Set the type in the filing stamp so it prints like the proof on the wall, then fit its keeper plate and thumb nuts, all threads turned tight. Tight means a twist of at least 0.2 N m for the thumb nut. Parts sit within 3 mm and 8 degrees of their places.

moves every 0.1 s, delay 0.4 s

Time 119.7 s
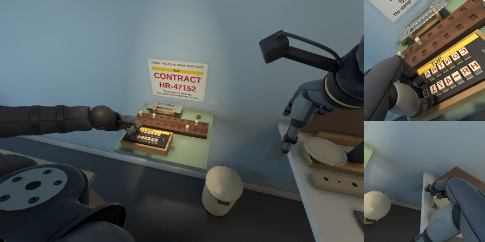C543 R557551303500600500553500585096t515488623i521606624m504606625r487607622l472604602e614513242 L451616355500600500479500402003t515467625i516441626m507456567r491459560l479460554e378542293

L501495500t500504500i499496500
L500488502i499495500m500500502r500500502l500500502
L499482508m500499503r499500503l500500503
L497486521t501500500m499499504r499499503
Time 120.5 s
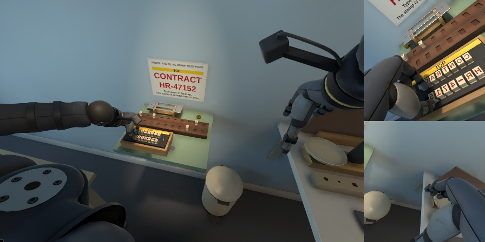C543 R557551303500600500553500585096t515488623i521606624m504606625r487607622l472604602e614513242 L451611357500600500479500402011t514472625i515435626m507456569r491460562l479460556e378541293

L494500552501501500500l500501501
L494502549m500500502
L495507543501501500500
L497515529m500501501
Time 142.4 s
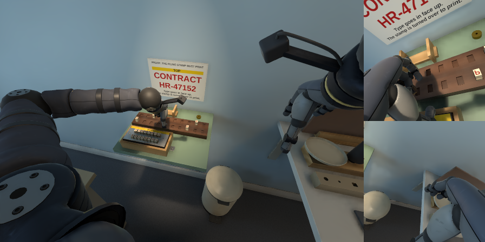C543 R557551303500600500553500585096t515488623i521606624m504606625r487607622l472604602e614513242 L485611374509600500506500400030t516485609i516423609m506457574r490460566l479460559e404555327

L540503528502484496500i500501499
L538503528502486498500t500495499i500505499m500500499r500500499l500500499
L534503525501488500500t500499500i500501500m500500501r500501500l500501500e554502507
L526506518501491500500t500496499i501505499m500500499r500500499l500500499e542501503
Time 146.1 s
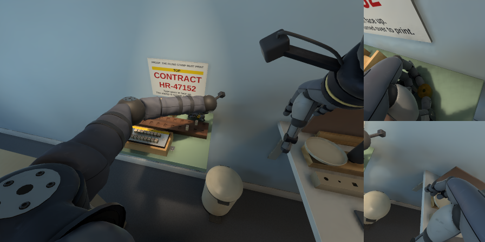C543 R557551303500600500553500585096t515488623i521606624m504606625r487607622l472604602e614513242 L524633402517598512558500419010t517472606i518437608m507457573r490460565l479461559e459571342

Lm500500497l500500498
Lm500500497r500499497l500499498
L500498500e500495501
L500488500m500500497r500499498l500499498
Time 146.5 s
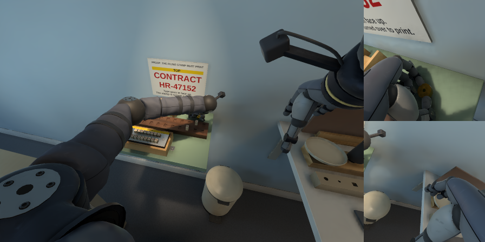C543 R557551303500600500553500585096t515488623i521606624m504606625r487607622l472604602e614513242 L525633402517598512558500419010t518471607i518437608m507457569r490460561l479461555e459571342

L500476500
L500469500m500499498r500499498l500499498
L499466500
L496469496499503500500
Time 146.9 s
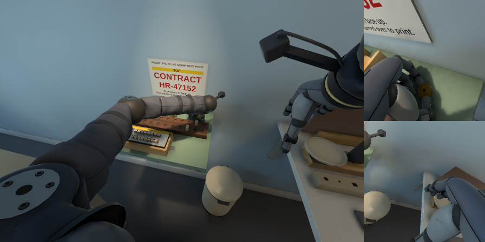C543 R557551303500600500553500585096t515488623i521606624m504606625r487607622l472604602e614513242 L524633402517598513558500419010t517471607i518437608m507457565r490459558l479460553e459571342

L491474490499506500500m500499500r499498499
L482483479500510500500e464489500
L472493468500514500500e450491496
L466498462500518500500
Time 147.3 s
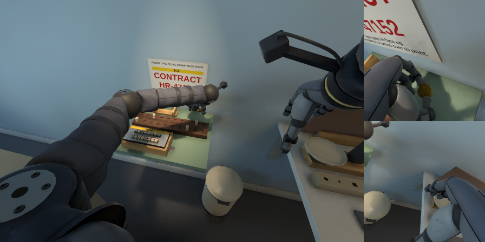C543 R557551303500600500553500585096t515488623i521606624m504606625r487607622l472604602e614513242 L524619402517598512558500418010t517471607i518436608m507456563r490458556l478459551e457565344

L464500460499521500500
L464500459499522500500
L465500459499523500500
L465500459499523500500
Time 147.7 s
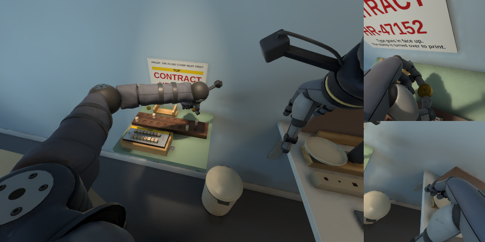C543 R557551303500600500553500585096t515488623i521606624m504606625r487607622l472604602e614513242 L515613391519598509543501410011t517471607i518436608m507455563r490457556l478458551e442561343

L464501458499522499500
L465500460500520499500
L467500462500517500500
L474504469499513500500
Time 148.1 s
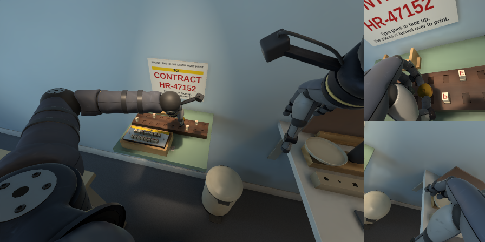C543 R557551303500600500553500585096t515488623i521606624m504606625r487607622l472604602e614513242 L499613373520598502510500401011t517471607i518436608m507455563r490457556l478458551e415559334

L483508480499509500500
L491508490499505500500
hold
hold
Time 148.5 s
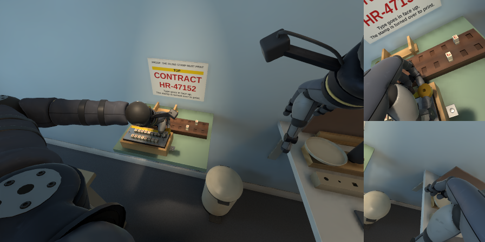C543 R557550303500600500553500585096t515488623i521606624m504606625r487607622l472604602e614513242 L486613357520598498485501401011t517471607i518436608m507455563r490457556l478458551e393553317

hold
L500502500
L500505501
L500507501
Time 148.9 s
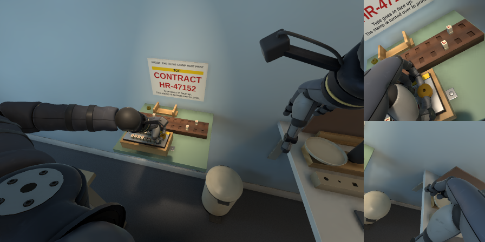C543 R557551303500600500553500585096t515488623i521606624m504606625r487607622l472604602e614513242 L480615352520598495476500403011t517471607i518436608m507455563r490457556l478458551e388551311

L500506501
L500504500
hold
hold
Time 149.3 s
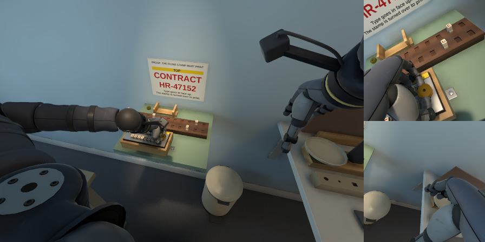C543 R557551303500600500553500585096t515488623i521606624m504606625r487607622l472604602e614513242 L481617352520598495476500403011t517471607i518436608m507455563r490457556l478458551e388551311

hold
L500500500
L500502500
L500503500
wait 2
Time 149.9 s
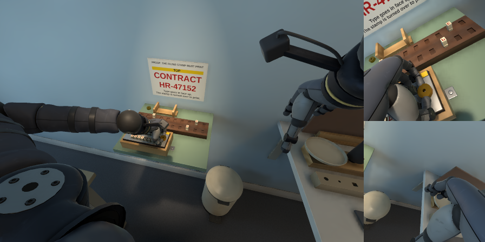C543 R557551303500600500553500585096t515488623i521606624m504606625r487607622l472604602e614513242 L481619352520598495476500403011t517471607i518436608m507455563r490457556l478458551e388551312

Lt500496498i501506498
L501499499500499500500t500499499i500502499
Lt500501500i500499500
L501500499501500501500t500503500i500498500
L500500499501500504500t500504500i500497500
L500500499501500507500t499505500i499496500
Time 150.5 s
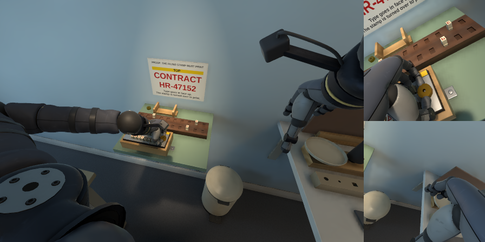C543 R557551303500600500553500585096t515488623i521606624m504606625r487607622l472604602e614513242 L480619352520598495476500403011t517471607i518436608m507455563r490457556l478458551e388551312

L501500500502500509500t499505500i499493499m500501505r500502504l500501504
L501500500502500509500m500500506r500501503l500501503
L501500500502500509500t500501500i500497500m500500506r500502507l501502506
L501499500502500508500m500500506r500501504l500500503
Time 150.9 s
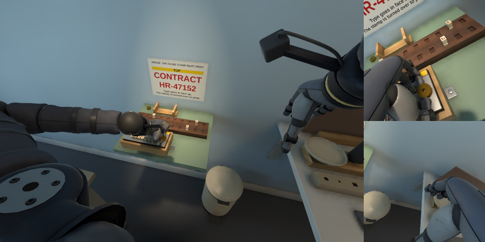C543 R557551303500600500553500585096t515488623i521606624m504606625r487607622l472604602e614513242 L481619352519598496477500403014t517473607i517434608m507455563r490457556l478458551e389552313

L501499500502500505500r500500504l500500503
Lm500501504r500500502l500500502e503497504
Lr500500502
Lr500500502
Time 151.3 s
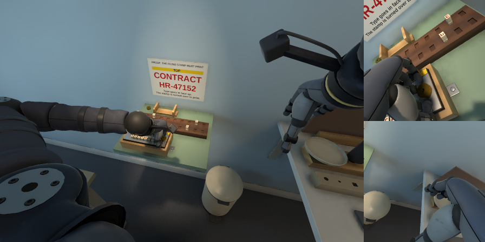C543 R557551303500600500553500585096t515488623i521606624m504606625r487607622l472604602e614513242 L480619352505600499477500403022t516479607i517427608m507455569r490458560l478460554e393554318

Lr500500502l501500501
L498500498r500501501
L492500492r500501501
L487500486l500501501
